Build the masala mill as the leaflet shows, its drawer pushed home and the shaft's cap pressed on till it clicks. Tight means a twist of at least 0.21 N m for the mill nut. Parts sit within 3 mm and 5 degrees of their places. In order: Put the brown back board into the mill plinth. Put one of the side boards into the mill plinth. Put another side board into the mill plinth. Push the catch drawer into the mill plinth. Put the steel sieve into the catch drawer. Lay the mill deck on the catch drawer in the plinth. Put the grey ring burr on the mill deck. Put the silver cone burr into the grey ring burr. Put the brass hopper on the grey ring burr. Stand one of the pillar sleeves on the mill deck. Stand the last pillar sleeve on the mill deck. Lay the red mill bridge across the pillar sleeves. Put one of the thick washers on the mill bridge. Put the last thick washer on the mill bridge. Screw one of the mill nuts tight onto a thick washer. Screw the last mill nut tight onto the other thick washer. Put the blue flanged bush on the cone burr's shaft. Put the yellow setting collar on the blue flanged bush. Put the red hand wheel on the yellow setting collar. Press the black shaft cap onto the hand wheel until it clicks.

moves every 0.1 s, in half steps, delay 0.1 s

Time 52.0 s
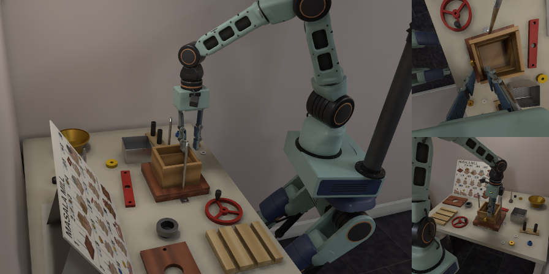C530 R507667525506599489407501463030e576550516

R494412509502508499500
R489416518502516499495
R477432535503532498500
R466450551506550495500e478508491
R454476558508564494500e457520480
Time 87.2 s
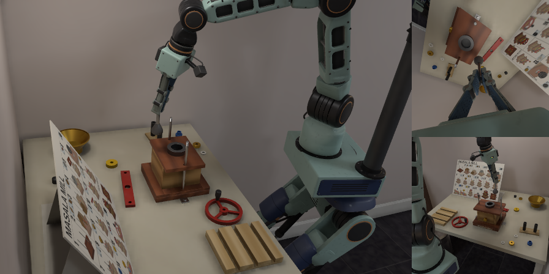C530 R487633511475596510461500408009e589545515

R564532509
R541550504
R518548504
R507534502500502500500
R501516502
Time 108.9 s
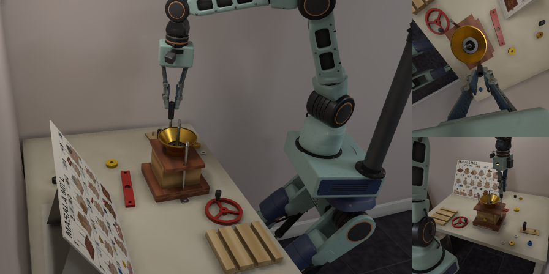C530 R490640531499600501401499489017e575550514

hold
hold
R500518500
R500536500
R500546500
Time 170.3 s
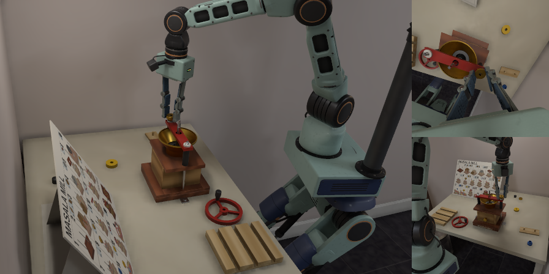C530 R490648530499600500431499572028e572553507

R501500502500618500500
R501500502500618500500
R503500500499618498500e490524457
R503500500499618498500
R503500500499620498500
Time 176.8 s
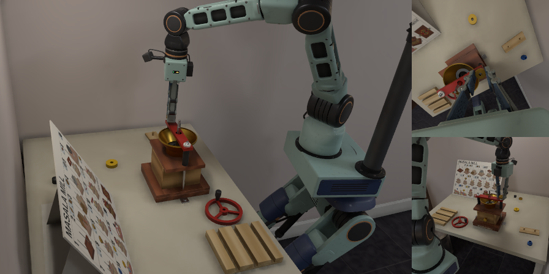C530 R490648530498600500513500599027e571558498

R503500500499618498500e487530457
R503500500500620500500
R503500500502620499500
R504500499500620500500e485538454
R503500498500618500500
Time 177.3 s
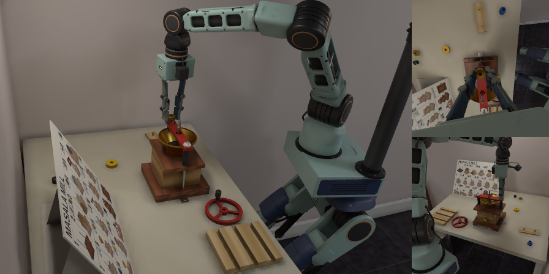C530 R490648530499600500595501532027e567566487

R503498498500618497500
R503498498499620498500e480546465
R502498499499618498500
R500498497499618498500
R500498497499618498500e479544473
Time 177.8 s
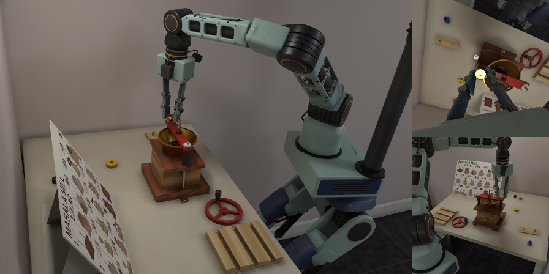C530 R491648530498600500571501429027e562577478

R500498497499620498500
R500498497499618498500
R500498497500620500500e481544485
R500498497500604500511
R500498497500520500500
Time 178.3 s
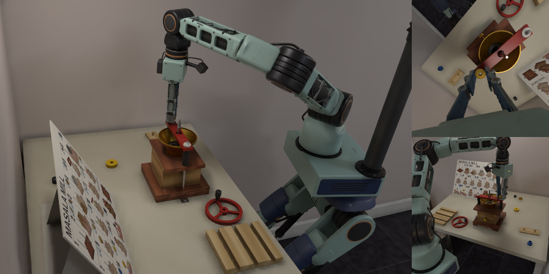C530 R491648530499600501468500405027e558589472

R500498500500430500500e507476510
R501498502500390500500
R501500502500382500500e516460518
R501500502500382500500
R500500500500380500500
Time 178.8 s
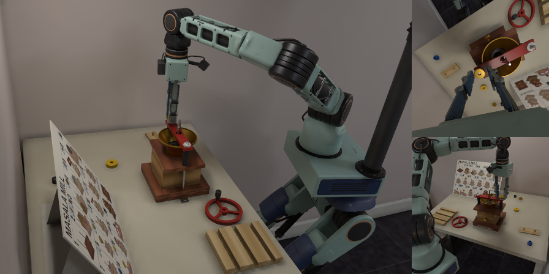C530 R491648530499600500537500407038e561580476

R500500500500380500500e519456528
R501498502501382502500
R501500502501382502500e517460529
R500500500500380500500
R498500501502380499500
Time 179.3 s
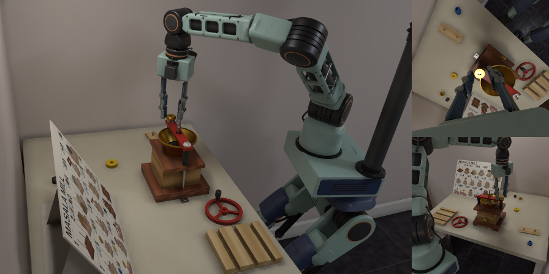C530 R491648530499600500600501493038e566568485

R498498501500380500500e515464539
R500498500500382500500
R500500500500382500500
R500500500500382500500e513470540
R498500501500382500500
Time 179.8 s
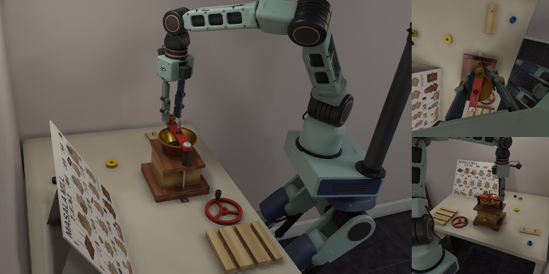C530 R491648530499600500549500587038e570559496

R500500500500382500500
R500500500500380500500e509480538
R500500500500382500500
R499500498500384500500
R498498501498382501500e506488531
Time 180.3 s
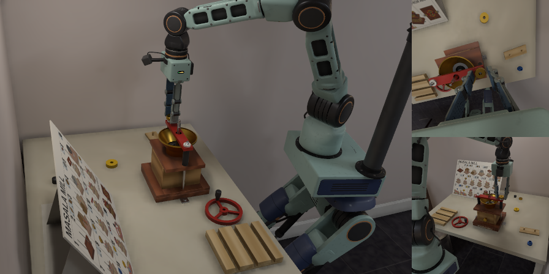C530 R490648530499600500444499583038e572553507

R500498500500382500500
R499500498500382500500
R500500500500382500500
R501500502500382500500e504492522
R502500499500382500500
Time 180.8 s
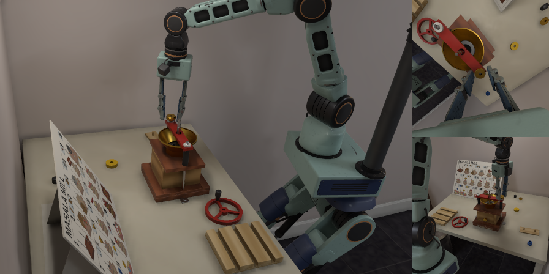C530 R490648530499600500401499486038e573551514

R500500497500382500500
R500500500500390500500
R500500500500430500500
R500500500498476501500
hold
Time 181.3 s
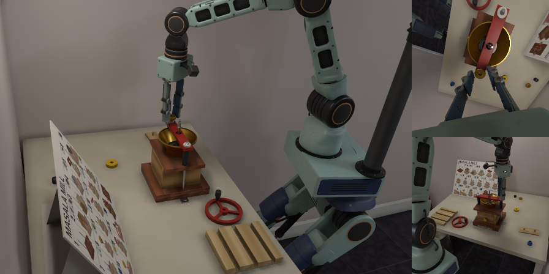C530 R490648530499600500447500415038e573550519

R500500500500500500500
R500500500500508500479
R500500500500550500500e499502486
R500500500500594500500
R499502498500614500500
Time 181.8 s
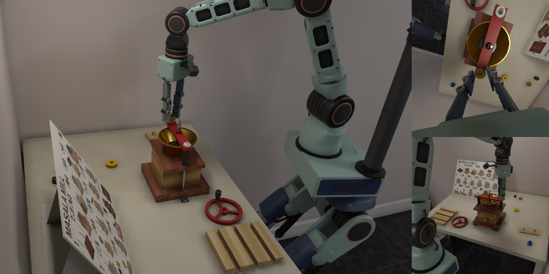C530 R490648530499600500427499431028e573550517

R500502500500618500500e498508474
R498500501500620500500
R498500501500618500500
R500500500500618500500e495510471
R501500502500618500500
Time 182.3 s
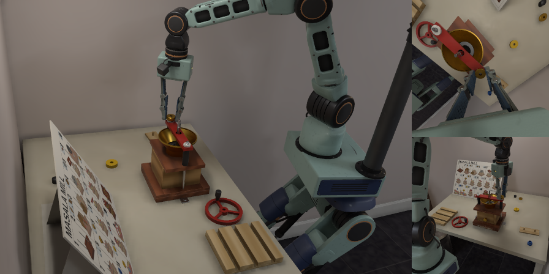C530 R490648530499600500406499534028e573552510

R501500502500620500500
R501500502500618500500e492516463
R500500500500618500500
R501500502500620500500
R501500502499618498500e490524457
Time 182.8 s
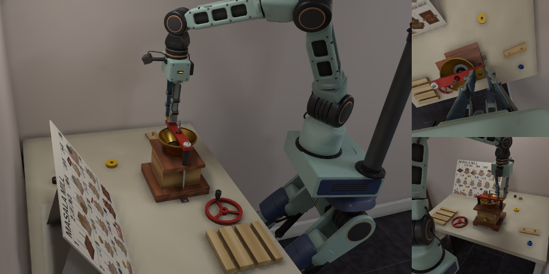C530 R490648530498600500490500599027e571556501

R501500502499614498500
R500500500502588499500
R501500502502560499500
R500500500500500500500
hold
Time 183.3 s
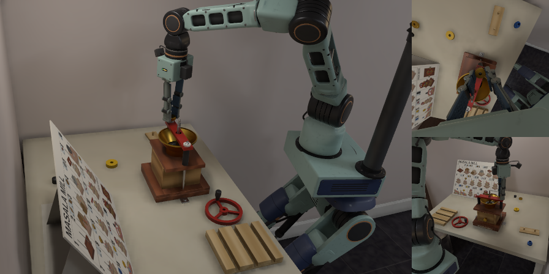C530 R490648530499600500561500579027e569560495

hold
hold
hold
hold
R500500500500526500500
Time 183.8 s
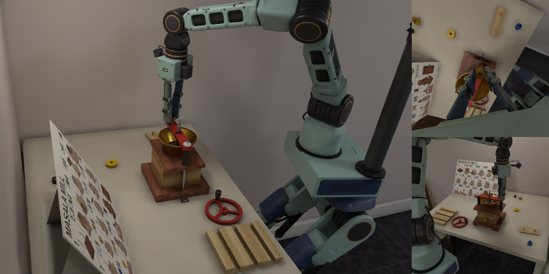C530 R490648530499600500554501584027e569560495

R502500499500554500500e496516475
R502500499500568500500
R502500499500570500500
R502500499500568500500
R502500499500568500500e492522473
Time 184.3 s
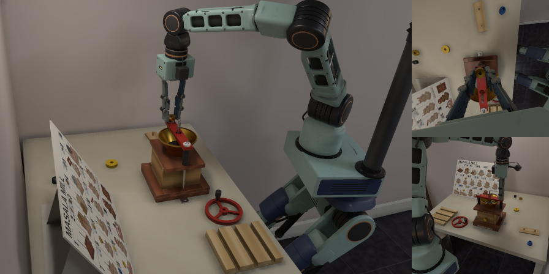C530 R490648530499600500591501542027e568564489

R502500499500568500500
R502500499500570500500
R502500499500570500500
R501500502500564500500e490526477
R502500503500540500500
